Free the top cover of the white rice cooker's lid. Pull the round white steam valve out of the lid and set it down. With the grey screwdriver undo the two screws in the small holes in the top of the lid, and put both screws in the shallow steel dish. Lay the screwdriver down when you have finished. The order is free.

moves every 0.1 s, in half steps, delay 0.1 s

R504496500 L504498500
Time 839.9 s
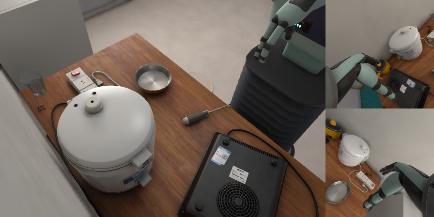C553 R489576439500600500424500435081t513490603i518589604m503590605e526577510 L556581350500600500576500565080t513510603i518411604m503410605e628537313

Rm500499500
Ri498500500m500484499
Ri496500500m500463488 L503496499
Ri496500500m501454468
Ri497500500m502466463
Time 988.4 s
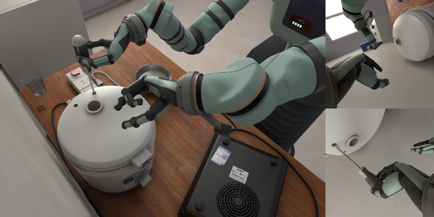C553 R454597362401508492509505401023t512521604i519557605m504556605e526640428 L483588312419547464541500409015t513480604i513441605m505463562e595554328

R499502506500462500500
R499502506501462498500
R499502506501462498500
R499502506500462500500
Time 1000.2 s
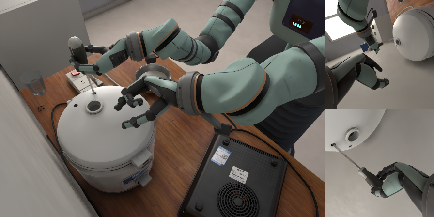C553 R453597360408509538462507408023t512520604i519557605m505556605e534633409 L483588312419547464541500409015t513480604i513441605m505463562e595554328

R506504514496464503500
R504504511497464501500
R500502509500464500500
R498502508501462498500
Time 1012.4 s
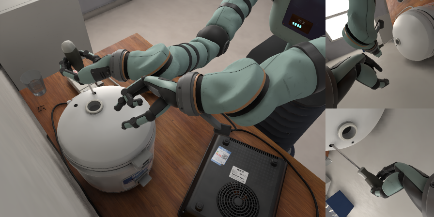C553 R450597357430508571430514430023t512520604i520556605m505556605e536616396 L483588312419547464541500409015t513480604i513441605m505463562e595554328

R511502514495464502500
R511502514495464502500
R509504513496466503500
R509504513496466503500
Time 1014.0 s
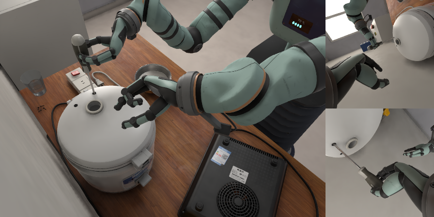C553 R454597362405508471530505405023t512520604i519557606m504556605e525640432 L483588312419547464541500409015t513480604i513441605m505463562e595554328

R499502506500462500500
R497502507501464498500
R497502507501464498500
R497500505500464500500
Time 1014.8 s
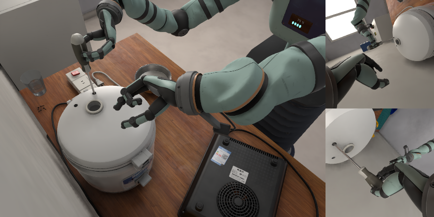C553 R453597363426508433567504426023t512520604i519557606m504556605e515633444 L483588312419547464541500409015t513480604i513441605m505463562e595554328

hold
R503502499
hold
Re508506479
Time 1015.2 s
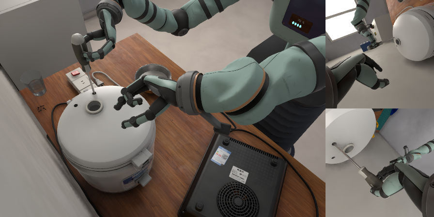C553 R453597363426508433567505426023t513520604i519557605m505556605e515633444 L483588312419547464541500409015t513480604i513441605m505463562e595554328

Re513510464
R503500499e513506464
R503494499e506500478
R501490498501506498500
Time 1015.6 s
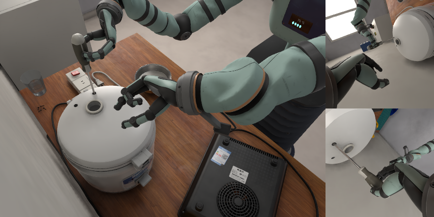C553 R454597363426508433568505426023t513520604i519557605m506556605e517634439 L483588312419547464541500409015t513480604i513441605m505463562e595554328

R503492495502524496500
R503494488504544497500
R503494484507564499500e536520444
R503494479507576499500e550514415
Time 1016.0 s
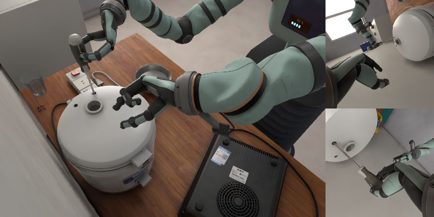C553 R452596362416511447553505416023t514520604i520556605m506556604e519636436 L482588312419547464541500409015t513480604i513441605m505463562e595554328

R501494479505580498500t502516496i499493498m499494498e545500415
R499496479507582499500e529482427
R495496482506582501500e526466424
R495496482506582505500e528450414
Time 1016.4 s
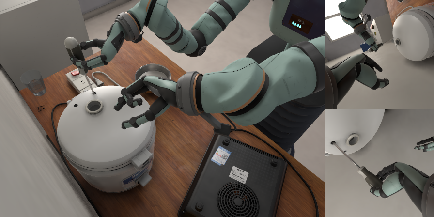C553 R451596359401514504498511401023t514520604i519556605m505556604e527636420 L483588312419547464541500409015t513480604i513441605m505463562e595554328

R495496482506582505500e524428414
R495496482507578503500e516404417
R496496485507566503500e506390432
R497496488507552503500 L504498502
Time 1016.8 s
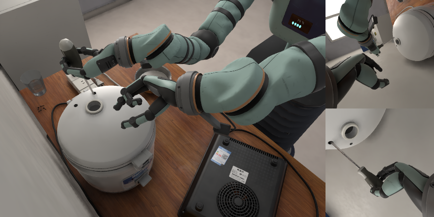C553 R449596358421510561441515421023t513520604i519556605m505556605e532621402 L483588312419547464541500409015t513480604i513441605m505463562e595554328

R498494495504530502500
R501496503
R503502504500500500500
R503506504
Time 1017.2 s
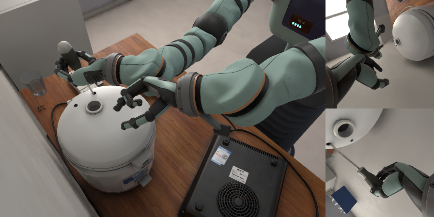C553 R448596356439506579423517439023t513520604i519556605m505556605e533604395 L483588312419547464541500409015t513480604i513441605m505463562e595554328

hold
hold
hold
R505500507497500501500
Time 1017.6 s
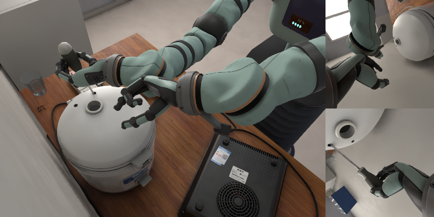C553 R448597356439506579423517439023t512520604i519556605m505556605e533605395 L483588312419547464541500409015t513480604i513441605m505463562e595554328

R508500511496498503500
R510500511495484502500
R512500512495470502500
R513500515495464502500
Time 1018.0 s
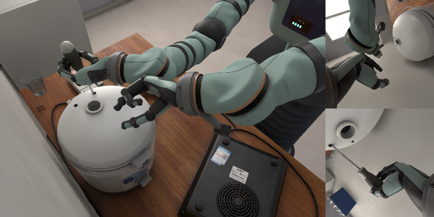C553 R449597357434507575426514434023t512520604i519556605m505556605e533612397 L483588312419547464541500409015t513480604i513441605m505463562e595554328

R513502515495464502500
R511502514495464502500
R509502513495464502500
R509504513496464503500
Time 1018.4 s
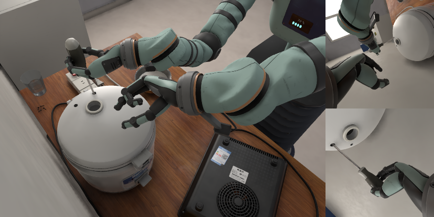C553 R452597359416509554447510416023t512520604i519556605m505556605e534628405 L483588312419547464541500409015t513480604i513441605m505463562e595554328

R509504513496462503500
R508502515496462503500
R508502515496464503500
R505504513497464501500
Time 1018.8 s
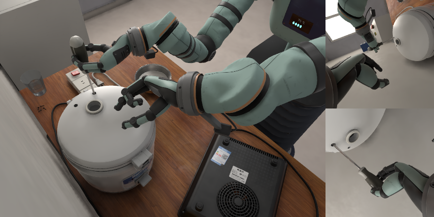C553 R453597360404508528473506404023t512520604i519557605m505556605e533637415 L483588312419547464541500409015t513480604i513441605m505463562e595554328

R500504509500462500500
R498502508501460498500
R498502508501462498500
R498502508500462500500
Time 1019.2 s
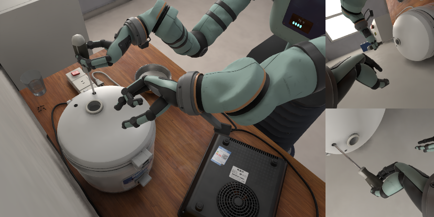C553 R454597361400508500500505400023t512520604i519557605m505556605e528640426 L483588312419547464541500409015t513480604i513441605m505463562e595554328

R499502506500460500500
R501502507501460498500
R500502509501462498500
R498502508501462498500
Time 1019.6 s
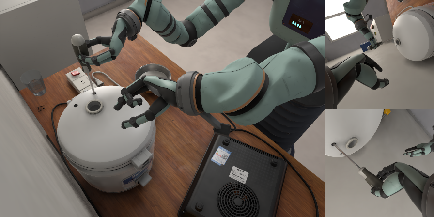C553 R454597362404508472528505404023t512520604i519557605m505556605e520638439 L483588312419547464541500409015t513480604i513441605m505463562e595554328

R497502505500462500500
R497502505500460500500
R497502507501460498500
R497502507501462498500
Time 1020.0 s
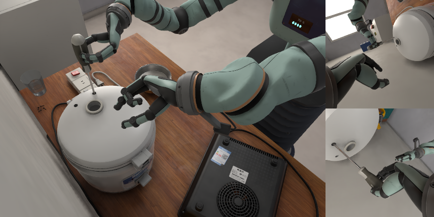C553 R454597362416508447554505416023t512520604i519557605m505556605e514633450 L483588312419547464541500409015t513480604i513441605m505463562e595554328

R497502505500462500500
R498502504502462501500
R496500503502464501500
R499500502500478500500
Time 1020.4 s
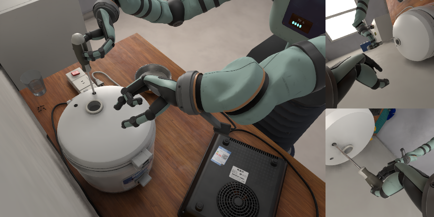C553 R454597363434508425575505434023t512520604i519557605m505556605e510627451 L483588312419547464541500409015t513480604i513441605m505463562e595554328

R502500501500492500500
hold
hold
Re503504484
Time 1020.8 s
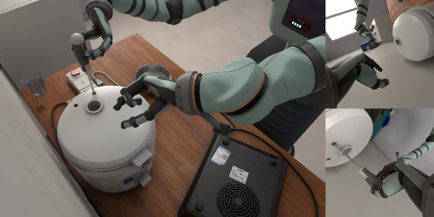C553 R453597363442508419581505442023t512520604i519557605m505556605e509624450 L483588312419547464541500409015t513480604i513441605m505463562e595554328

Re510512465
Re514516453
Re515514452
R503494499
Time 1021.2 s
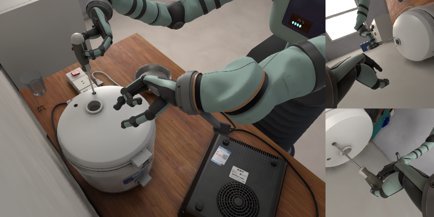C553 R453597363442508419581505442023t513520604i519557605m505556605e511627445 L483588312419547464541500409015t513480604i513441605m505463562e595554328

R503490499501504498500
R504490495503522499500e511514492
R504494491505546498500e521532488
R505496485506568496500e530538479
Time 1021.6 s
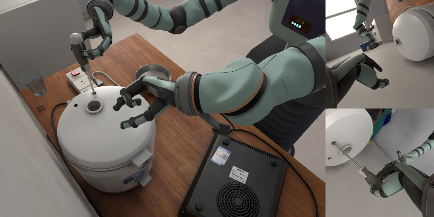C553 R453596363436509424577505436023t514520604i519557605m505556605e513629441 L482588312419547464541500409015t513480604i513441605m505463562e595554328

R506496478507582499500e540536450
R504494478506588501500e550524415
R500494478506592501500
R497494479505594503500e564488377
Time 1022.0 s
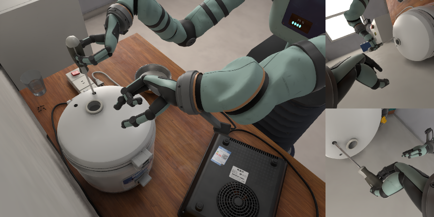C553 R451596360405514472529509405023t514520604i519557605m505556605e521636431 L483588312419547464541500409015t513480604i513441605m505463562e595554328

R497496479505594503500
R500498478507592503500
R497498479509590504500
R495496482509576504500
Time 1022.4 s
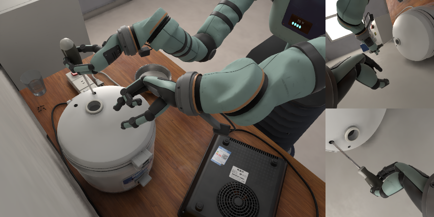C553 R449596358410512541461513409023t513520604i519556605m505556605e533629407 L483588312419547464541500409015t513480604i513441605m505463562e595554329

R495496487509560504500
R498496495505540503500
R502494501502516501500
R503498504
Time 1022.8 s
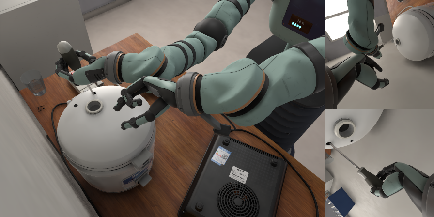C553 R448596356438506578424517438023t513520604i519556605m505556605e533606394 L483588312419547464541500409015t513480604i513441605m505463562e595554328

R503504504
R503504504
R504500502
R504500502
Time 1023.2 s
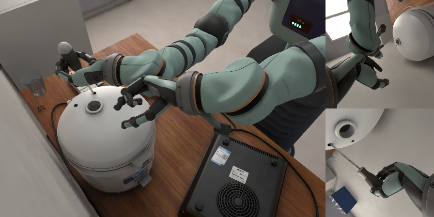C553 R448597356439506579423517439023t512520604i519556605m505556605e533605394 L483588312419547464541500409015t513480604i513441605m505463562e595554328

hold
hold
R504498506
R507498508496500503500
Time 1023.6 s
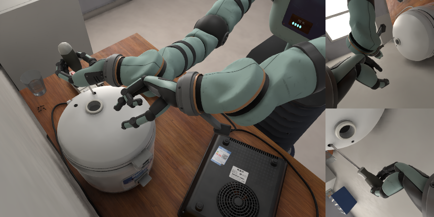C553 R448597356439506579423517438023t512520604i519556605m505556605e534605394 L483588312419547464541500409015t513480604i513441605m505463562e595554328

R509500509496490503500
R512500512495476502500
R513500515495466502500
R512500517495464502500
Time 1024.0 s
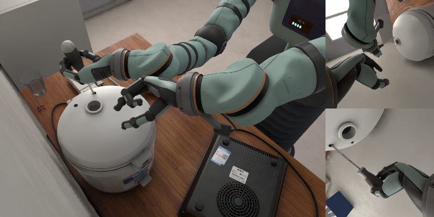C553 R450597357429508570431513429023t512520604i519556605m505556605e535615397 L483588312419547464541500409015t513480604i513441605m505463562e595554328

R510502516495464502500
R511502514495464502500
R511502514496464503500
R508504515496464503500
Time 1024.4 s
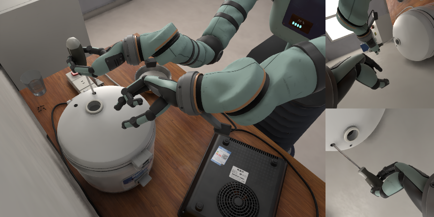C553 R452597359412510547454509412023t512520604i519557605m505556605e536629404 L483588312419547464541500409015t513480604i513441605m505463562e595554328

R508504515496462503500
R508502515496462503500
R505502513497462501500
R501504512500462500500
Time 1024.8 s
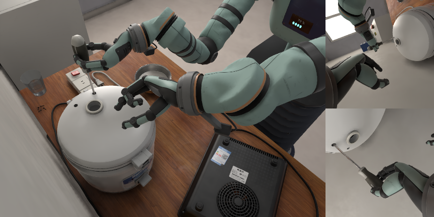C553 R454597361402508521480505402023t512520604i519557605m505556605e535638414 L483588312419547464541500409015t513480604i513441605m505463562e595554328

R500504509500462500500
R498502508500462500500
R498502508500462500500
R498502508501462498500
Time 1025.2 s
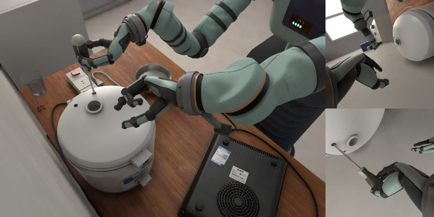C553 R454597361401508493508505400023t512520604i519557605m505556605e529641424 L483588312419547464541500409015t513480604i513441605m505463562e595554328

R498502508501462498500
R498502508500462500500
R498502508500460500500
R498502508501460498500
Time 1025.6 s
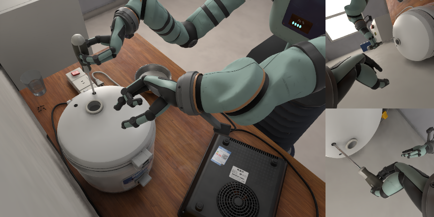C553 R454597362407508465535505406023t512520604i519557605m505556605e522639436 L483588312419547464541500409015t513480604i513441605m505463562e595554328

R497502507501462498500
R497502507500462500500
R497502505500462500500
R497502505503460499500
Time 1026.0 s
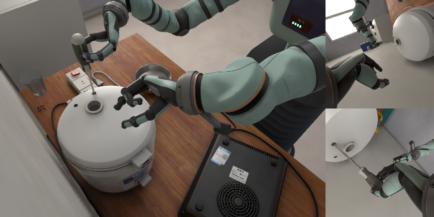C553 R454597363420508441560505420023t512520604i519557605m505556605e515634446 L483588312419547464541500409015t513480604i513441605m505463562e595554328

R497500505503460499500
R496500505500462500500
R498500504500472500500
hold
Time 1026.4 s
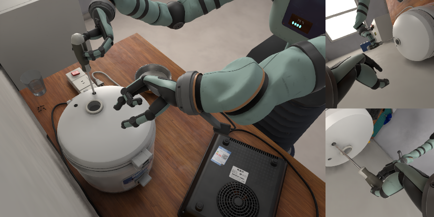C553 R453597363439508421580504440023t512520604i519557605m505556605e511627448 L483588312419547464541500409015t513480604i513441605m505463562e595554328

hold
hold
Re504504482
R503500499500498500500e511510463
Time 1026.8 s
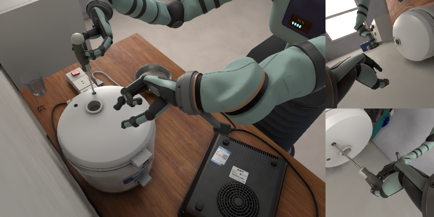C553 R453596363441508419581505442023t512520604i519557605m505556605e510626447 L483588312419547464541500409015t513480604i513441605m505463562e595554328

Re515510452
Re515508452
R503496499
R503490499502504501500
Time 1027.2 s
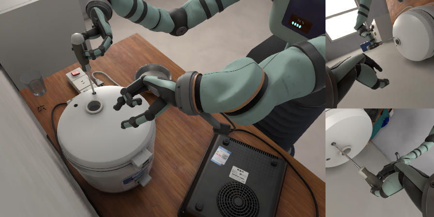C553 R453596363442508419582504442023t512520604i519557605m505556605e513628439 L483588312419547464541500409015t513480604i513441605m505463562e595554328

R502490496503524499500e512514488
R504494491504546497500e526534484
R507496486505568498500e538540472
R505496480507584499500e547534445
